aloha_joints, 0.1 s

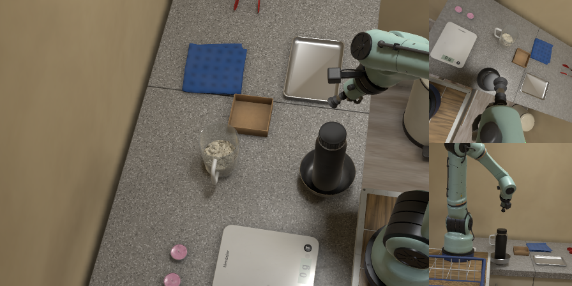R joints 13 -21 -36 140 27 38 72, 453 -292 327, 58 4 -81, 52 -78 34, 40. Camera 455 536 1522, 15 -50 -85, -98 -19 -6
[0.233, -0.365, -0.633, 2.441, 0.470, 0.669, 1.258, 1.00]

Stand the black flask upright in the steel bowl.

[0.203, -0.389, -0.678, 2.442, 0.510, 0.661, 1.210, 1.00]
